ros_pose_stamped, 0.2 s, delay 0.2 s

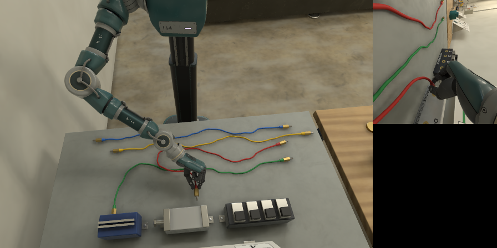R 578 118 51, 70 11 -71, -15 99 0, 0, tips 16 36 124, 16 57 126, 6 45 63, -10 43 56, -22 41 51. Base. Camera 843 141 910, -53 -8 -85, -10 99 -4
pose: {position: {x: 0.5780, y: 0.1177, z: 0.0512}, orientation: {x: -0.067, y: 0.922, z: 0.030, w: 0.381}}
gripper: {position: 0.0004}
thumb: {thumb_x: 0.0164, thumb_y: 0.0357, thumb_z: 0.1241}
index: {index_x: 0.0158, index_y: 0.0569, index_z: 0.1260}
middle: {middle_x: 0.0065, middle_y: 0.0452, middle_z: 0.0626}
ring: {ring_x: -0.0098, ring_y: 0.0429, ring_z: 0.0556}
little: {little_x: -0.0218, little_y: 0.0414, little_z: 0.0509}
base: {forward: 0.0000, left: 0.0000, turn_left: 0.000}

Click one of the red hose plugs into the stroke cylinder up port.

pose: {position: {x: 0.5878, y: 0.1192, z: 0.0472}, orientation: {x: -0.083, y: 0.921, z: 0.038, w: 0.380}}
gripper: {position: 0.0000}
thumb: {thumb_x: 0.0183, thumb_y: 0.0457, thumb_z: 0.1211}
index: {index_x: 0.0168, index_y: 0.0468, index_z: 0.1230}
middle: {middle_x: 0.0064, middle_y: 0.0454, middle_z: 0.0633}
ring: {ring_x: -0.0099, ring_y: 0.0431, ring_z: 0.0552}
little: {little_x: -0.0214, little_y: 0.0415, little_z: 0.0510}
base: {forward: -0.0001, left: 0.0000, turn_left: 0.000}
